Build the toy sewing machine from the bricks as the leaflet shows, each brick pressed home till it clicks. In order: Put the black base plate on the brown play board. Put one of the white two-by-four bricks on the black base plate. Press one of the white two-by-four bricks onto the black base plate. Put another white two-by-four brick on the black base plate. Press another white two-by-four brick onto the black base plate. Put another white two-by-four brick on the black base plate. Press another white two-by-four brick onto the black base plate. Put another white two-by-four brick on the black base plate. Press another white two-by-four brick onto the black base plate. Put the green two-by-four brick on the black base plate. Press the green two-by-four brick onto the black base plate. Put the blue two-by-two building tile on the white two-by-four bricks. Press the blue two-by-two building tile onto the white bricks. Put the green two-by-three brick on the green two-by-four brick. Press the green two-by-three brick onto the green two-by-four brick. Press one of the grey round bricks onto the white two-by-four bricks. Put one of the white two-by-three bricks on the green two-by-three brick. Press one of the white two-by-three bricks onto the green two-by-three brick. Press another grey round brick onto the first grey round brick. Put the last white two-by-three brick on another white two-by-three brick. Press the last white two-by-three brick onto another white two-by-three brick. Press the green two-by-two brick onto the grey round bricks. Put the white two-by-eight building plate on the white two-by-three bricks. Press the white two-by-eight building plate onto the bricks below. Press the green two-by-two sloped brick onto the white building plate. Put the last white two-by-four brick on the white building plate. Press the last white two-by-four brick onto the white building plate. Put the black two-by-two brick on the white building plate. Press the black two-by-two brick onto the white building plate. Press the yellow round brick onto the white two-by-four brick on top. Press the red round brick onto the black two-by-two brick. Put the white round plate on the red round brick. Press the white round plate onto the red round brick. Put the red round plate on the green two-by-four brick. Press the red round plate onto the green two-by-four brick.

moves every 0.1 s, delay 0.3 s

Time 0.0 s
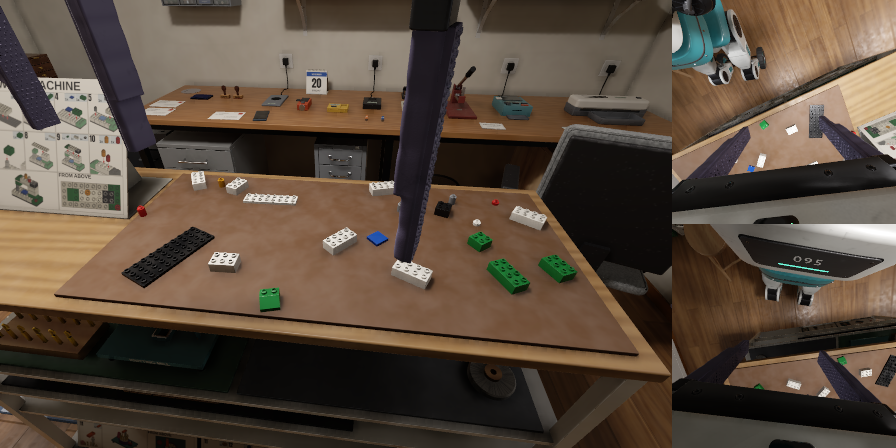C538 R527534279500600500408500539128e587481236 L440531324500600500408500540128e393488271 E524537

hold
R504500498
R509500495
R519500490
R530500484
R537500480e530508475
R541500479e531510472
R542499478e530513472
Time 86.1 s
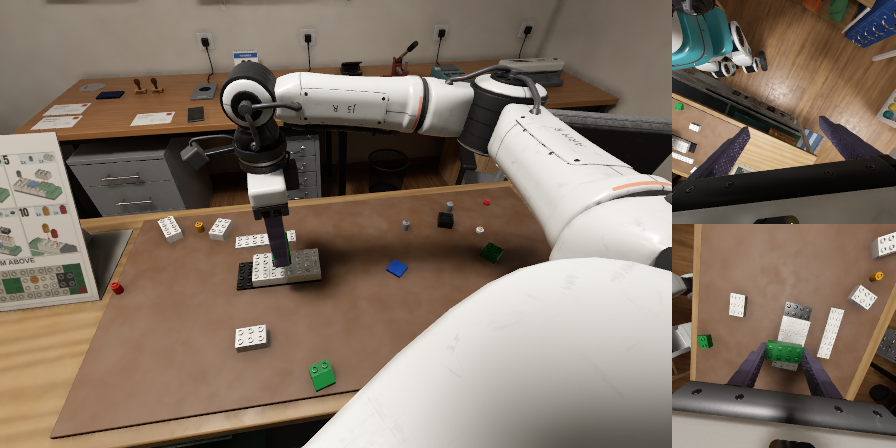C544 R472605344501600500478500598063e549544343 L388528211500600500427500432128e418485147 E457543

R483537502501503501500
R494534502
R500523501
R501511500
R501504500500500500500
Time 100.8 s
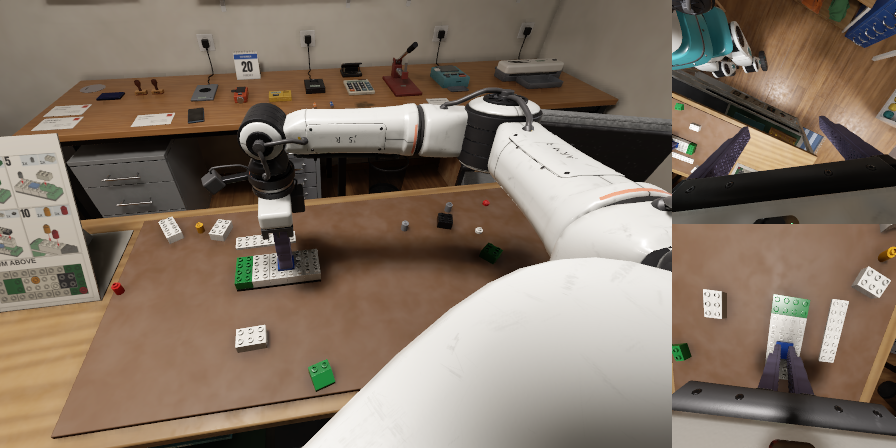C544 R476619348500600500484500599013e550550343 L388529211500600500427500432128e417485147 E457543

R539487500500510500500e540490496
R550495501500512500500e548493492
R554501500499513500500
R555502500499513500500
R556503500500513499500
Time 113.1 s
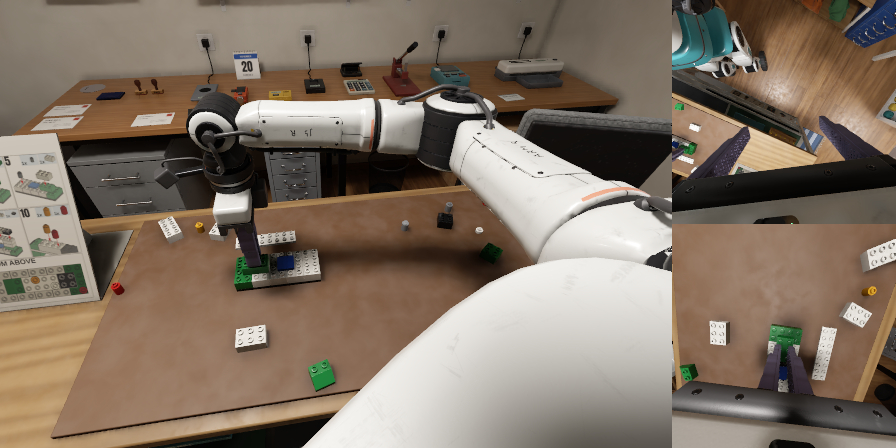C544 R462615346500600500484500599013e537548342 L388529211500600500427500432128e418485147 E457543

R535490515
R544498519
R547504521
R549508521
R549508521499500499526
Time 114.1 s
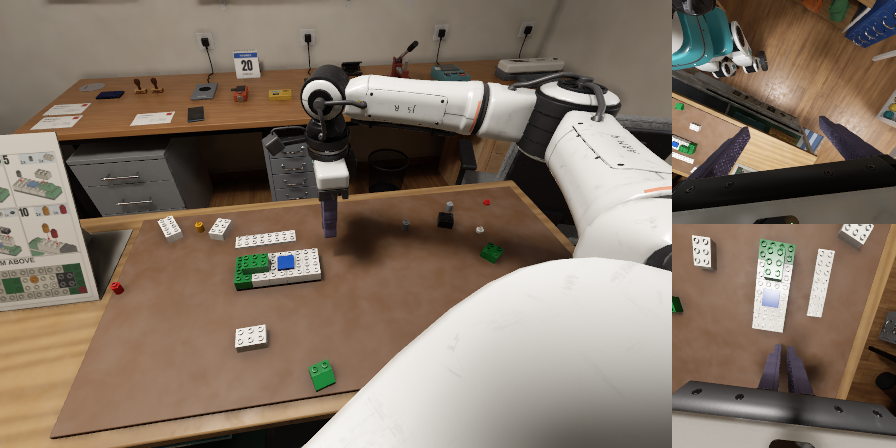C544 R499612362500600500484500599013e569545341 L388528211500600500427501432128e418485147 E457543

R547507521
R547507520
R544507519
R534506514
R521503510501500500500
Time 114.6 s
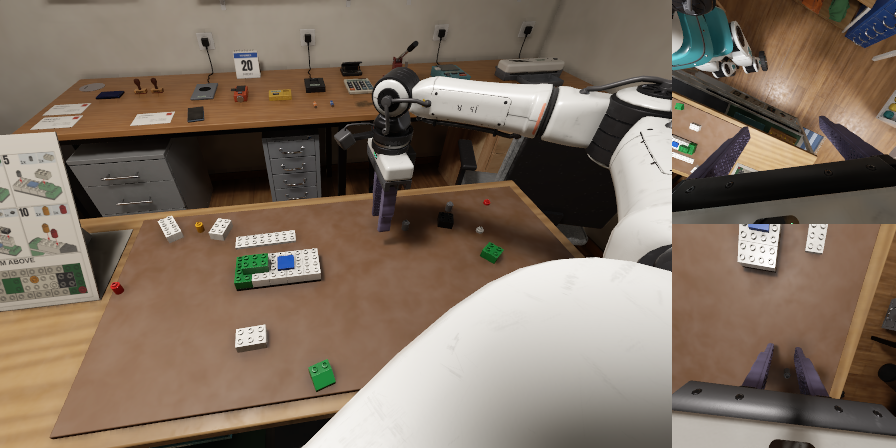C544 R528616375500600500484500599039e589543332 L388528211500600500427501432128e418485147 E457543

R510501505
hold
hold
hold
hold
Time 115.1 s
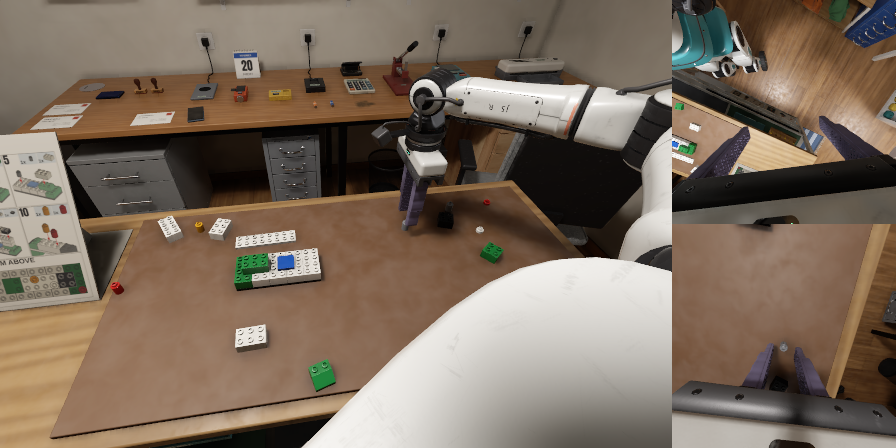C544 R539618380500600500484500599039e594542329 L388528211500600500427500432128e418485147 E457543

R500507499
R499514499
R499516500
R500514500
R501509500
hold
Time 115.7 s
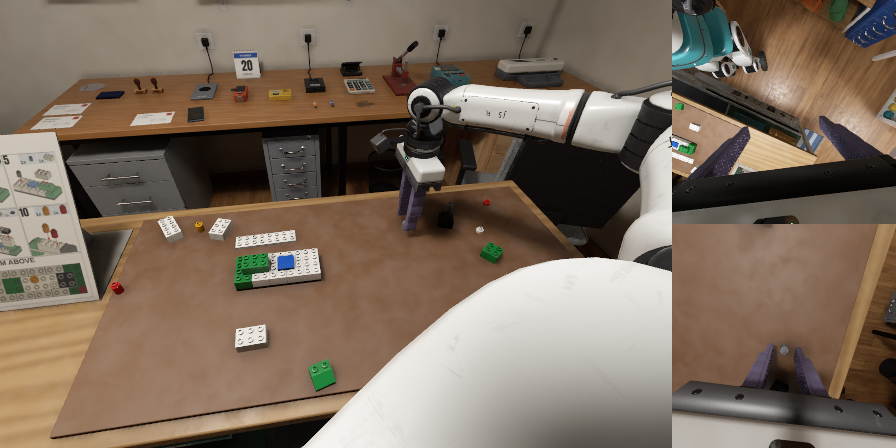C544 R538622379500600500484500599039e593543329 L388528211500600500427500432128e418485147 E457543

hold
R500500500500500500462
hold
hold
hold
hold
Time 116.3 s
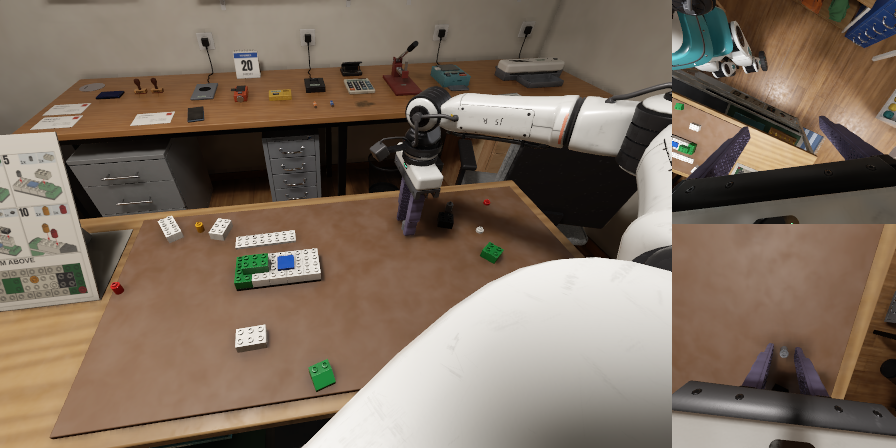C544 R539625380500600500484500599039e593544329 L388528211500600500427500432128e418485147 E457543

hold
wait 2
R499491499
R495483497499500500500
R482478491
R467478484
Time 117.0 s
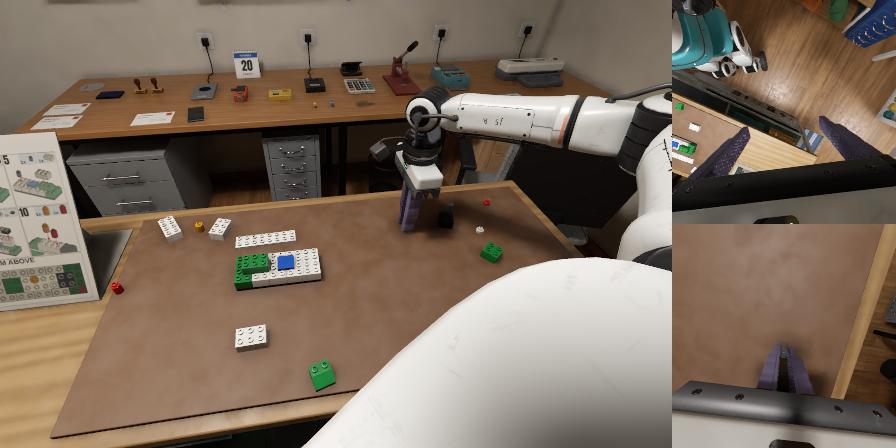C544 R539624379500600500484500599015e593544329 L388528211500600500427500432128e418485147 E457543

R458485478e484499511
R453492476e479500513
R451495475e473502515
R451496474
R451496475
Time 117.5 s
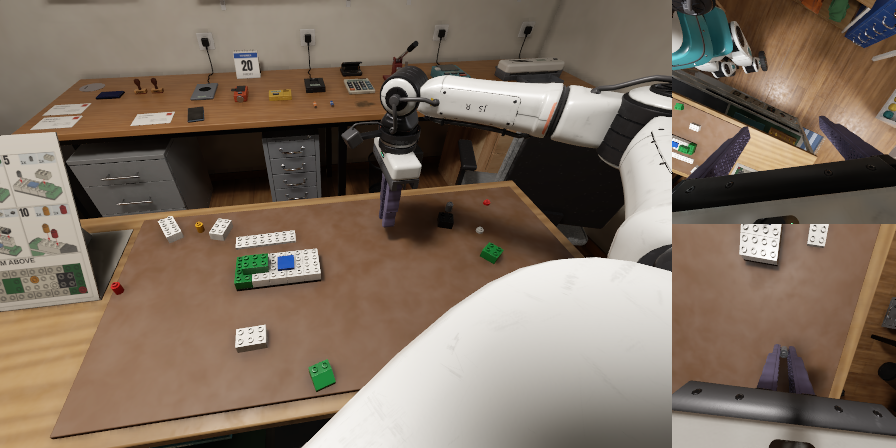C544 R521614370500600500484500599015e586543334 L388529211500600500427500432128e418485147 E457543

R450496475
R452496475
R456498477
R470505484
R485511492
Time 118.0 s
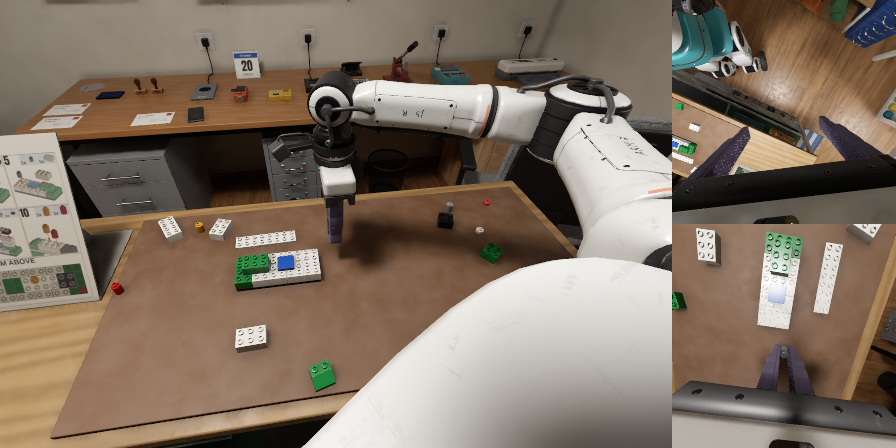C544 R494612356501600500484500599015e567546341 L388529211500600500427500432128e418485147 E457543

R495509497500500501500
hold
hold
hold
R499503501
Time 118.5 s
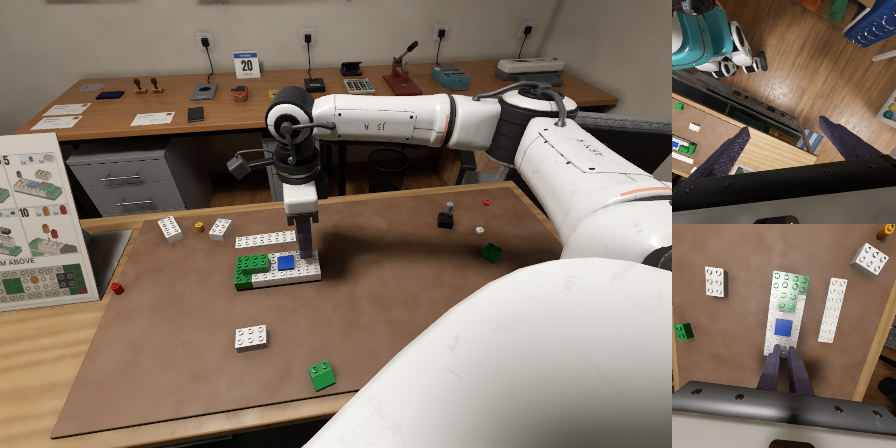C544 R485615351500600500484500599015e560548342 L388529211500600500427500432128e418485147 E457543

R499506501
R500507500
R500505500
R501503500
R502501500
R501500501
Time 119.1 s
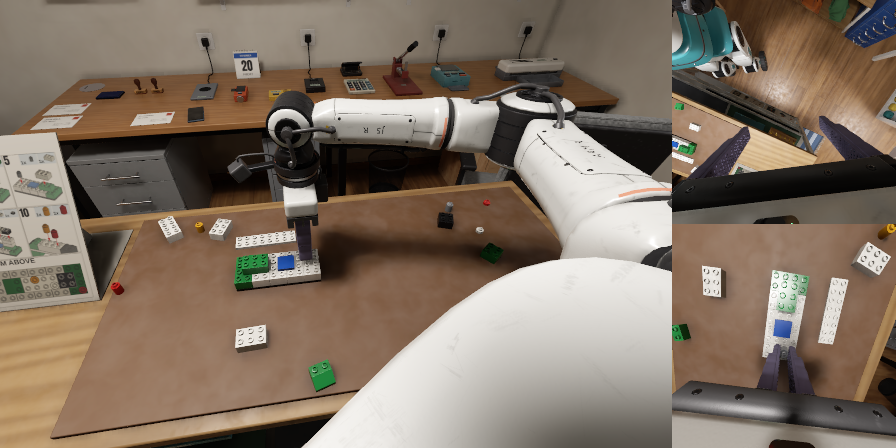C544 R485617351500600500484500599015e560549342 L388529211500600500427500432128e418485147 E457543

R499500501
R497501500
R498501499
R499501498
R501501498
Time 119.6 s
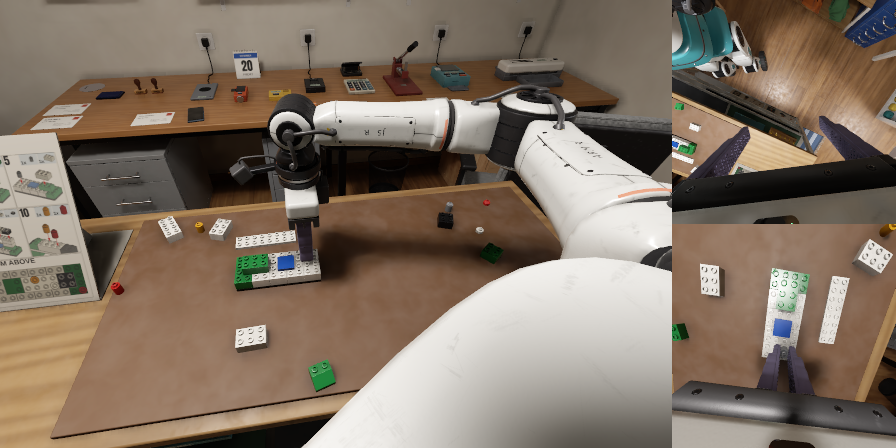C544 R485618352500600500484500599015e559549342 L388529211500600500427500432128e418485147 E457543

hold
R501501501
R501501501
R500503501
R500505501
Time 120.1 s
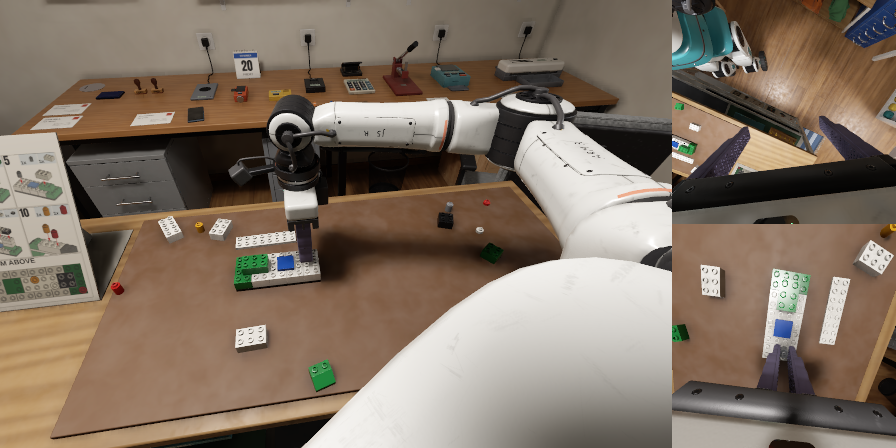C544 R485618351500600500484500599015e560549342 L388529211500600500427500432128e418485147 E457543

R500507501
R500506501
hold
hold
R500503501
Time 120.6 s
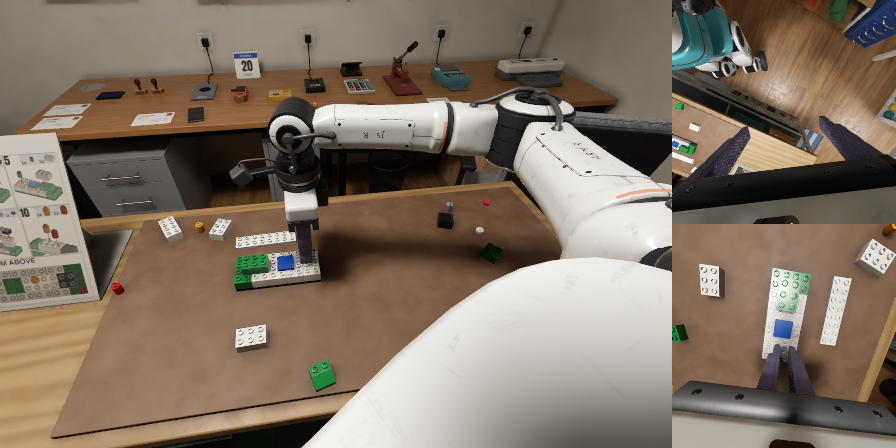C544 R485619352500600500484500599015e559549342 L388529211500600500427500432128e418485147 E457543

R500501501500500500514
hold
hold
hold
R500498500
R500491500
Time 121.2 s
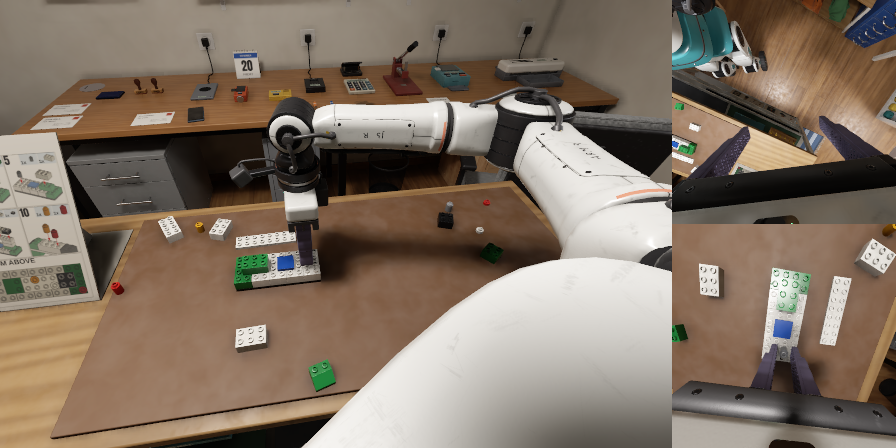C544 R485619351500600500484500599029e560549342 L388529211500600500427500432128e418485147 E457543

R498482498
R493475487e496488502
R487474474500500500526
R482487463
R477502455500499500500
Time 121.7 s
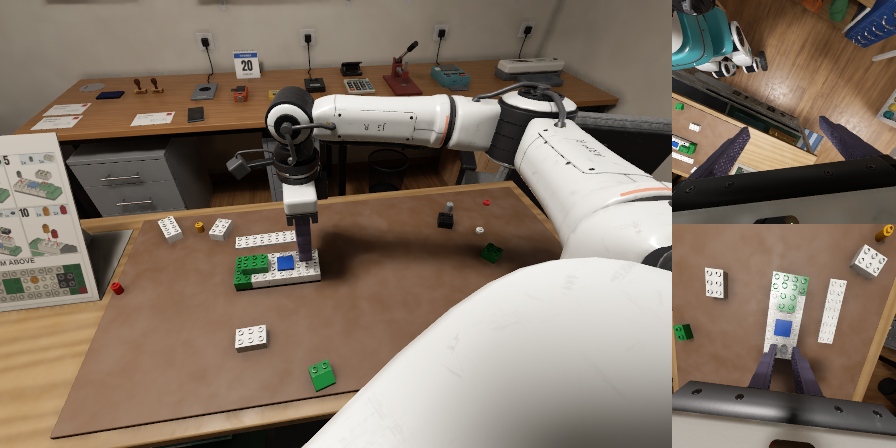C544 R484612349500600500484500599029e559546342 L388529211500600500427500432128e418485147 E457543

R476510452500498499500
R476510452
R476510452499499500500
R478511456
R485513471500499501500
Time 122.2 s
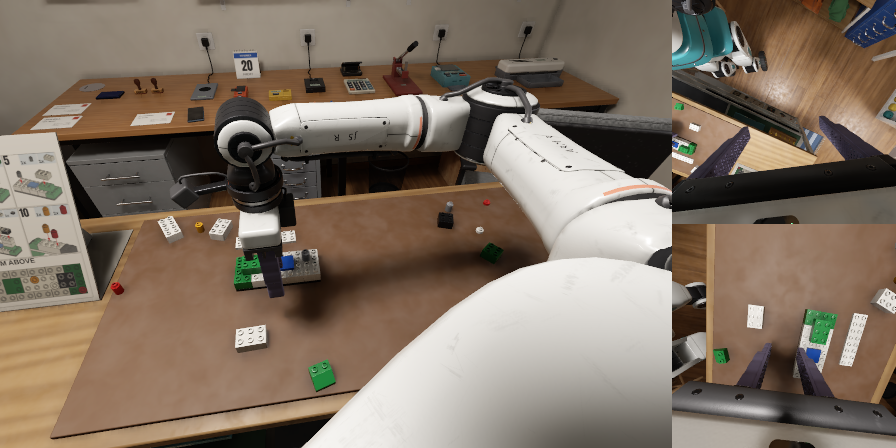C544 R472612325501600501483500598055e545548343 L388529211500600500427500432128e418485147 E457543

R493515486
R498510495
hold
hold
hold
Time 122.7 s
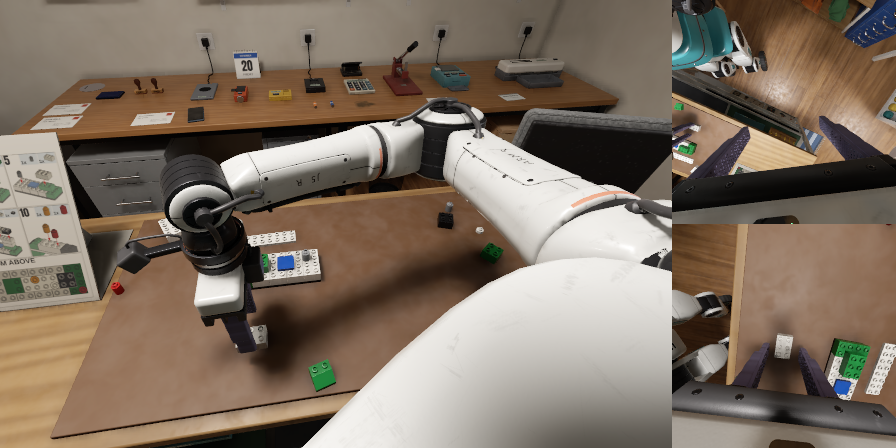C544 R466618312500600500481500598055e534552341 L388529211500600500427500432128e418485147 E457543

R500507501
R500514501
R501516500
R500514499
R500508500
hold
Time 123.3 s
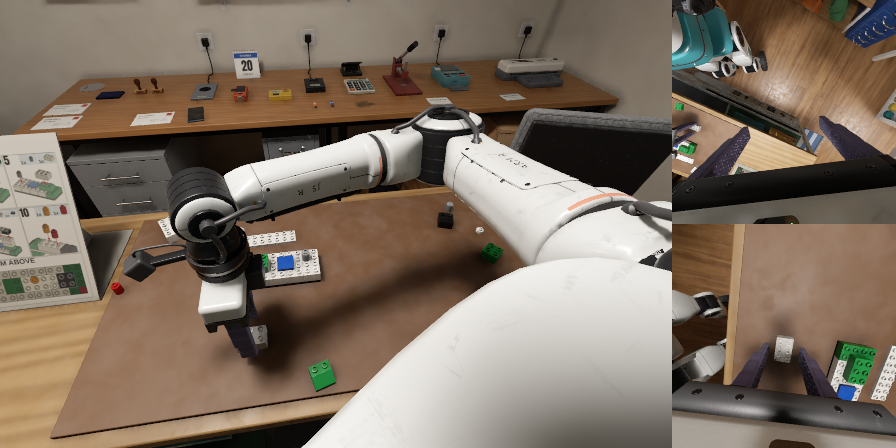C544 R466623312500600500481500598055e535554341 L388529211500600500427500432128e418485147 E457543

hold
R500500500500500500460
R500500500500500500460
R500500500500500500460
hold
R500500500500500500460
hold
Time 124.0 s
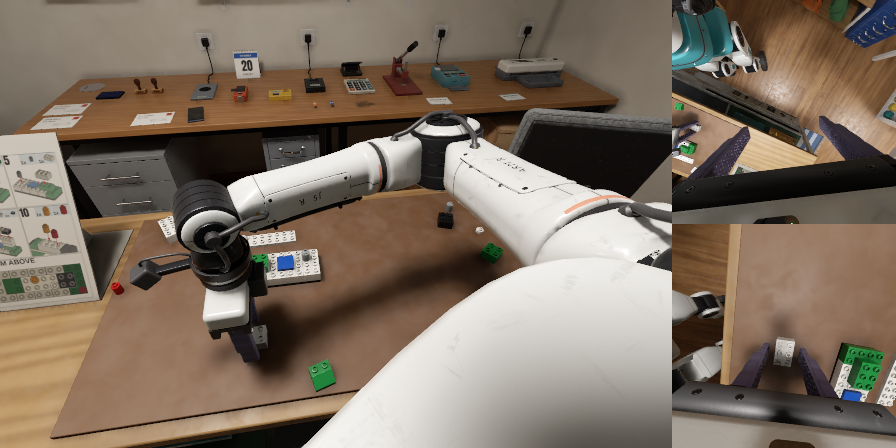C544 R466625312500600500481500598055e535555341 L388529211500600500427500432128e418485147 E457543

hold
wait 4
R500492501
R499482504
R498474518
R496472533
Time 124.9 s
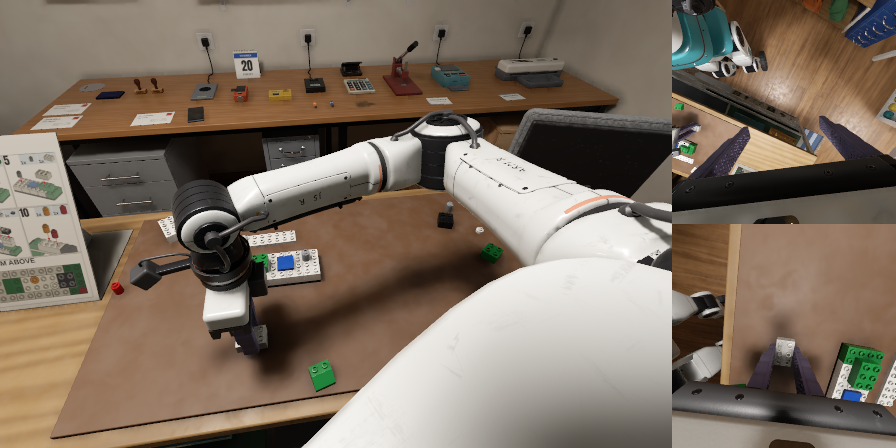C544 R466625312500600500481500598031e535555341 L388529211500600500427500432128e418485147 E457543

R496476544499502499500
R495482550
R494486552501502500500
R494488548
R496498533501501500500
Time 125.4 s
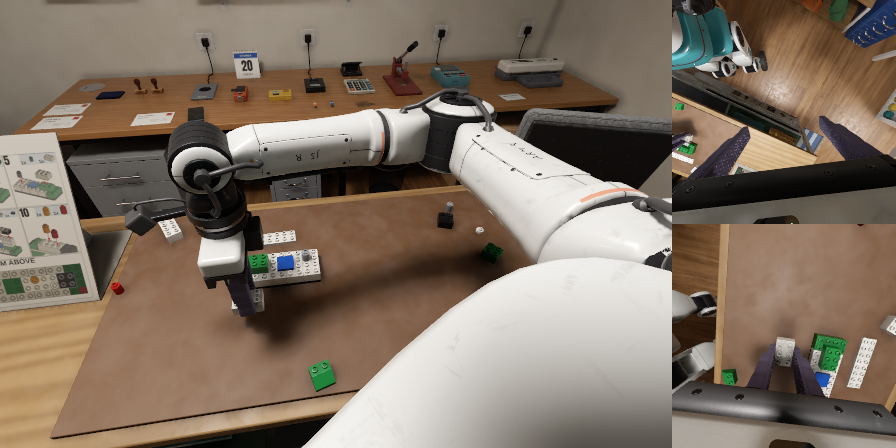C544 R464612327501600499483501598031e537548342 L388529211500600500427500432128e418485147 E457543

R498508517
R500509507
R500503502
hold
hold
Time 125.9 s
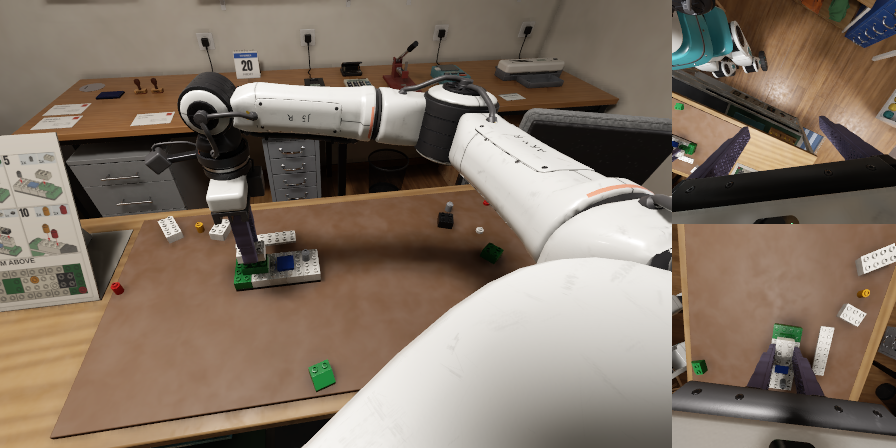C544 R462609345501600499485501599031e536547342 L388529211500600500427500432128e418485147 E457543

R500503499
R500506499500501501500
R500507500
R500505500
R501503500
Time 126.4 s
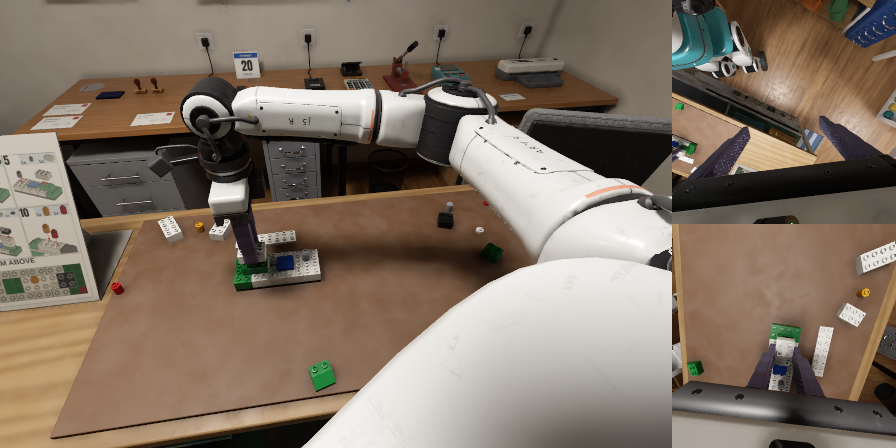C544 R462611345500600500485500599031e537547342 L388529211500600500427500432128e418485147 E457543

R502501500
hold
R500501499
R498501499
R496501499
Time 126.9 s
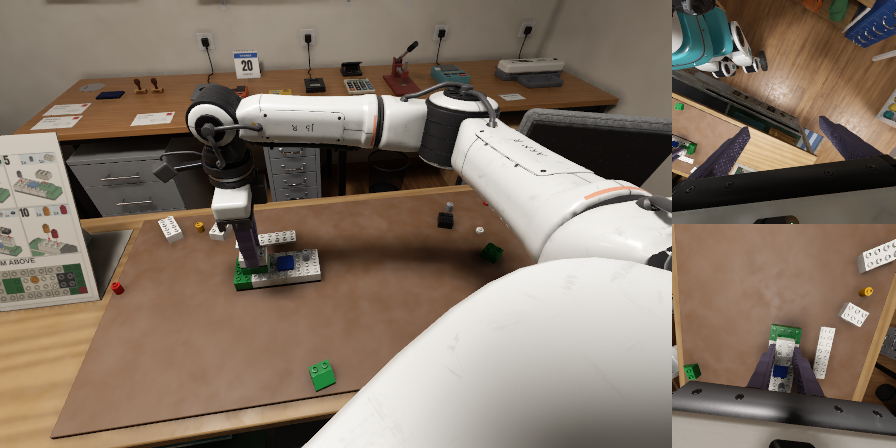C544 R462613346499600500485500599031e537548342 L388529211500600500427500432128e418485147 E457543

hold
R498501501
R500502500
R500503500500500500514
hold
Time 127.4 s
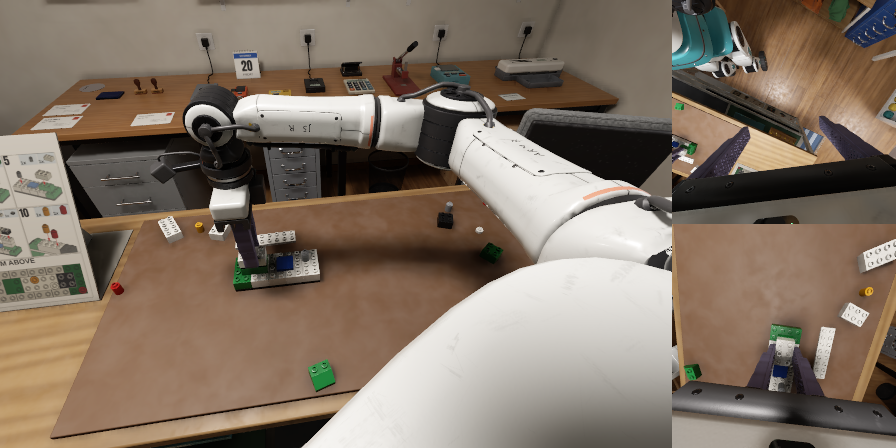C544 R461613346500600500486500599031e536548342 L388529211500600500427500432128e418485147 E457543

hold
hold
R500497500
R500488499
R500480500e501489501
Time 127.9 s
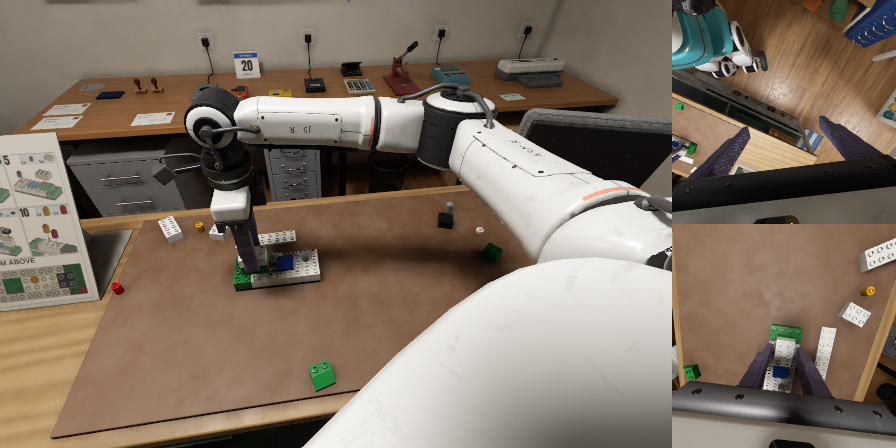C544 R462614345500600500486500599045e536548342 L388529211500600500427500432128e418485147 E457543

R500485500e501490501
hold
R500500500
R500499501500500500468
hold
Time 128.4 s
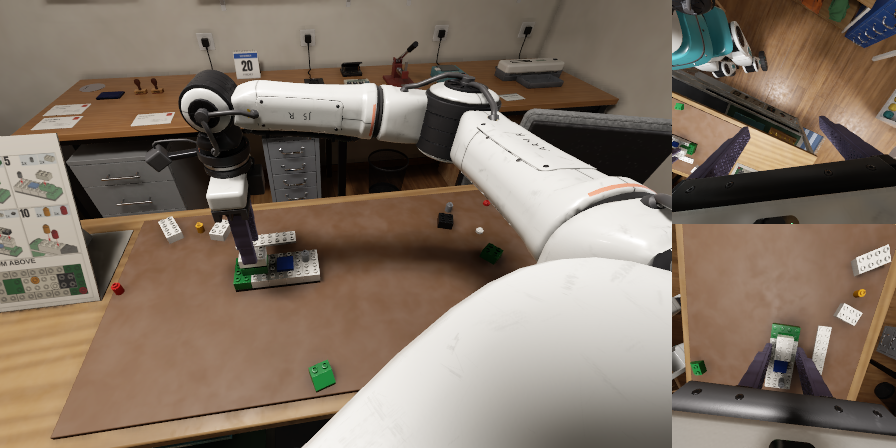C544 R462608345500600500485500599045e537545343 L388529211500600500427500432128e418485147 E457543

hold
hold
hold
hold
R500501500
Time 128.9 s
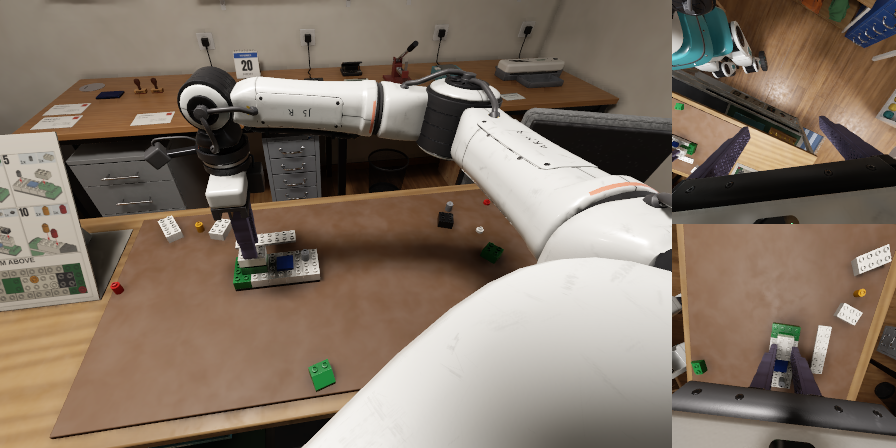C544 R462607345500600500485500599015e537545343 L388528211500600500427500432128e418485147 E457543

R500504500
R500507500
R500512500
R500516500
R500517500
R500515500
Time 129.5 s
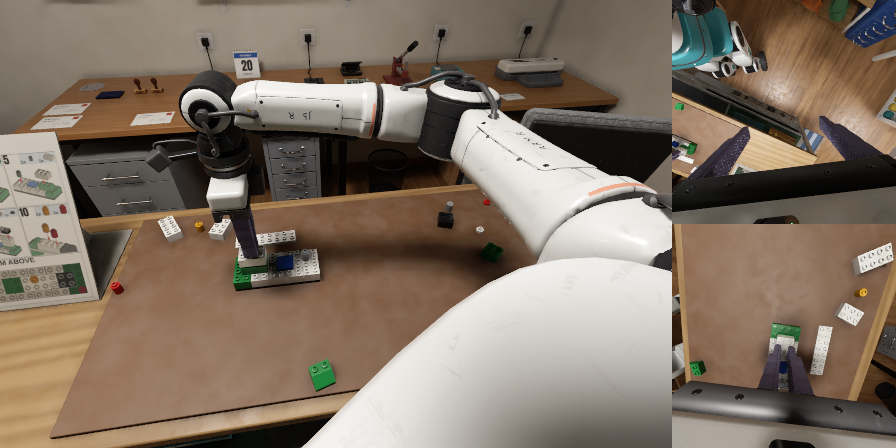C544 R462609346500600500485500599013e537546343 L388528211500600500427500432128e418485147 E457543

hold
hold
R500506500
R500498500
R501489500
R504482501500499501500
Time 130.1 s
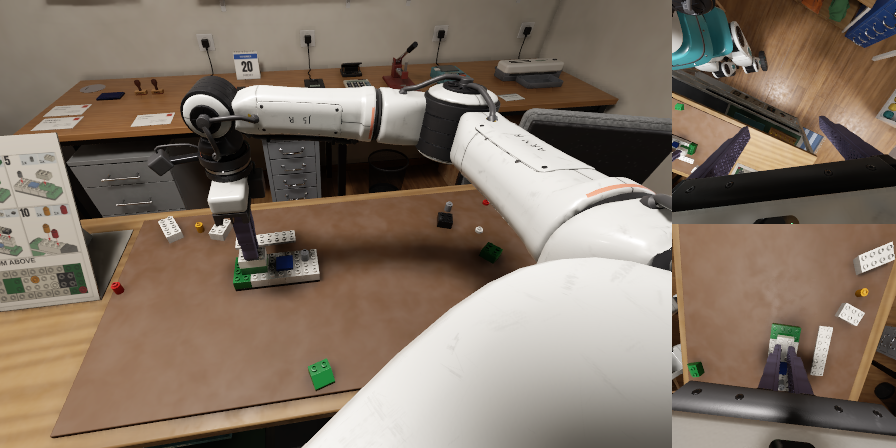C544 R461610346500600500485500599013e536546343 L388529211500600501427500432128e417485147 E457543

R518484508500497501500
R534490516500496500500
R543498520500494500500
R546504522500493500500
R547508522500493499500
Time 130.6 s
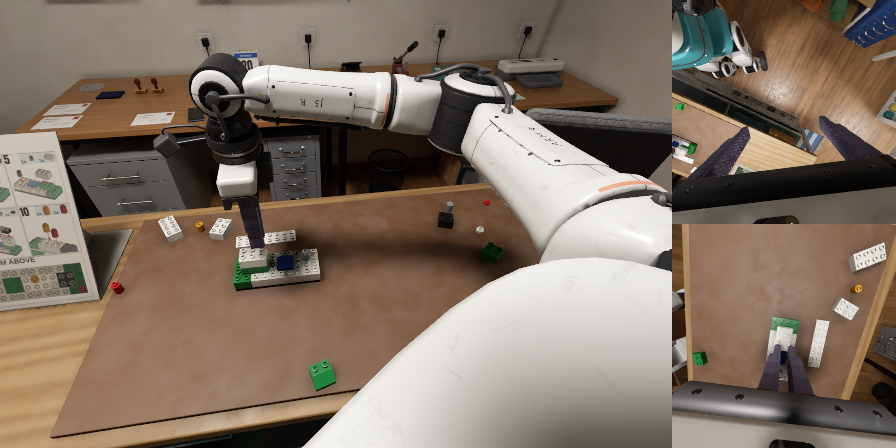C544 R469603349499600500482500598013e544543343 L388528211500600500427501432128e418485147 E457543

R547508522500494499500
R547507522500494500500
R548507522500493500526
R548508522500493499500
R547508522500493499500
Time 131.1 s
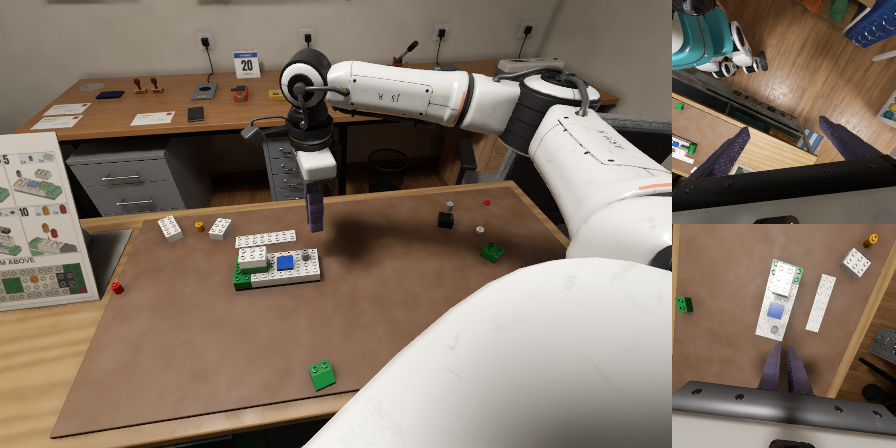C544 R492606360499600500471499596013e563544342 L388528211500600500427501432128e418485147 E457543

R547508522500494499500
R547507522500494499500
R547507522500493500500
R547507523500493500500
R547508523500494499500
